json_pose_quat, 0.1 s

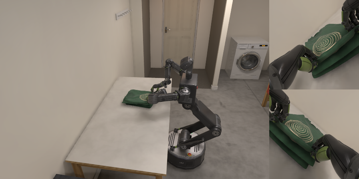R 415 -97 66, 32 7 -94, 92 20 33, 4, tips 16 41 122, 21 60 125, 4 60 124, -13 57 122, -28 58 109. L 414 92 64, 32 -3 -95, -94 12 -32, 1, tips 16 -42 122, 21 -59 125, 4 -58 124, -13 -55 122, -28 -57 110. Base. Camera -41 1774 1201, 31 -82 -49, -95 -32 -6
{"right": {"position": [0.415, -0.097, 0.066], "rotation": [0.105, 0.620, 0.767, 0.131], "gripper": 0.004, "thumb": [0.016, 0.041, 0.122], "index": [0.021, 0.060, 0.125], "middle": [0.004, 0.060, 0.124], "ring": [-0.013, 0.057, 0.122], "little": [-0.028, 0.058, 0.109]}, "left": {"position": [0.414, 0.092, 0.064], "rotation": [0.109, -0.653, 0.740, -0.119], "gripper": 0.001, "thumb": [0.016, -0.042, 0.122], "index": [0.021, -0.059, 0.125], "middle": [0.004, -0.058, 0.124], "ring": [-0.013, -0.055, 0.122], "little": [-0.028, -0.057, 0.110]}, "base": [0.000, 0.000, 0.000]}

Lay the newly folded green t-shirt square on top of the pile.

{"right": {"position": [0.414, -0.098, 0.066], "gripper": 0.000, "thumb": [0.016, 0.048, 0.120], "index": [0.020, 0.054, 0.123], "middle": [0.004, 0.059, 0.124]}, "left": {"position": [0.413, 0.091, 0.063], "gripper": 0.000, "thumb": [0.017, -0.050, 0.119], "index": [0.021, -0.052, 0.123], "middle": [0.004, -0.056, 0.123]}}
